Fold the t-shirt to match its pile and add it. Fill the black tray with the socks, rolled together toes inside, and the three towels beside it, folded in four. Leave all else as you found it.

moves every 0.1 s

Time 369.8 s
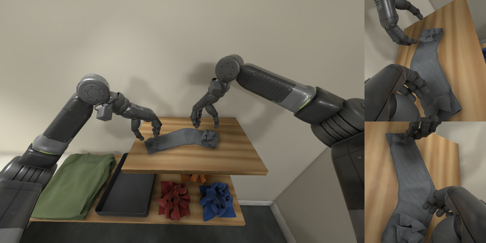C535 R523575347526595486416530546066t515506624i521587625m504587626r488588621l472590609e593541302 L467578335502600501409502459036t515479624i521427625m504428626r487427621l472425609e393578294 E500535

R507499496507500513500
R507499495507500513500
R508499495507500513500
R509500495507500514500
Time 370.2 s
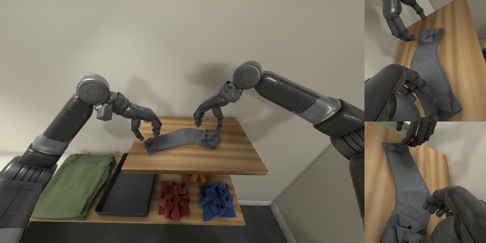C535 R525574346506600497412507548066t515506624i521587625m504587626r488588621l472590609e604547296 L467578336502600501409502459036t515479624i521427625m504428626r487427621l472425609e393578294 E500535

R509501495507500514500
R509501495507500513500
R508501495506500511500
R507500496505500510500
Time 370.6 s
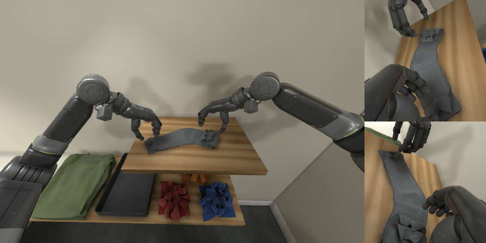C535 R528575345489599506413487547066t515506624i521587625m504587626r488588621l472590609e613554288 L467578336502600501409502459036t515479624i521427625m504428626r487427621l472425609e393578294 E500535

R505500497504500508500
R503500497503500506500
hold
hold
